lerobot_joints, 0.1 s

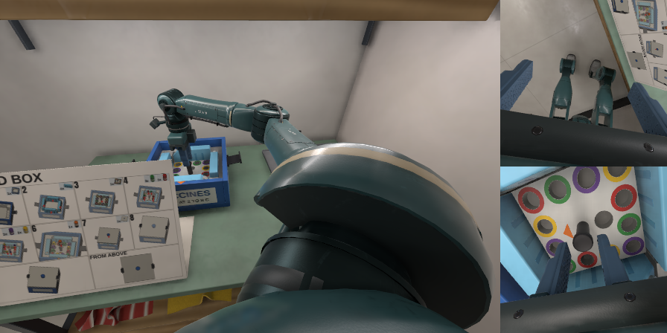R joints 79 53 -74 66 -99 95 -20, 546 -423 922, -1 -1 -100, 53 -85 0, 32. L joints 114 22 -79 76 108 -114 60, 470 103 1190, 0 0 -100, 0 -100 0, 110. Torso joints 370. Base. Head -59 38. Camera 74 -74 1310, 41 -68 -61, -86 -51 0
{"right_j1.pos": 79.2, "right_j2.pos": 52.6, "right_j3.pos": -74.0, "right_j4.pos": 65.6, "right_j5.pos": -99.3, "right_j6.pos": 94.5, "right_j7.pos": -20.3, "right_grip.pos": 29, "left_j1.pos": 114.0, "left_j2.pos": 22.1, "left_j3.pos": -78.5, "left_j4.pos": 75.8, "left_j5.pos": 108.1, "left_j6.pos": -114.5, "left_j7.pos": 60.0, "left_grip.pos": 100, "t1.pos": 369.6, "forward.pos": 0.0, "left.pos": 0.0, "turn_left.pos": 0.0, "pan.pos": -59.1, "tilt.pos": 37.8}

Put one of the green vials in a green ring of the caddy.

{"right_j1.pos": 81.0, "right_j2.pos": 56.4, "right_j3.pos": -73.2, "right_j4.pos": 69.9, "right_j5.pos": -98.3, "right_j6.pos": 98.0, "right_j7.pos": -18.8, "right_grip.pos": 29, "left_j1.pos": 114.0, "left_j2.pos": 22.1, "left_j3.pos": -78.5, "left_j4.pos": 75.8, "left_j5.pos": 108.2, "left_j6.pos": -114.5, "left_j7.pos": 60.0, "left_grip.pos": 100, "t1.pos": 369.6, "forward.pos": 0.0, "left.pos": 0.1, "turn_left.pos": 0.0, "pan.pos": -59.1, "tilt.pos": 37.8}
